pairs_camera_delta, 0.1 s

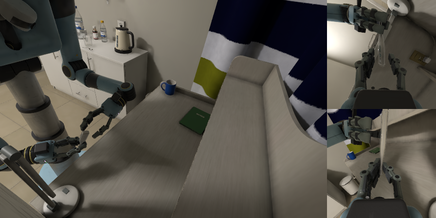R -308 136 575, 92 -15 36, 32 80 -50, 0. L -266 81 532, -47 69 -56, 80 60 7, 38. Camera 644, 12 -76 -63

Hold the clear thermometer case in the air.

R: position x=+0 y=+0 z=+0 grip=-1 | L: position x=+4 y=-5 z=+5
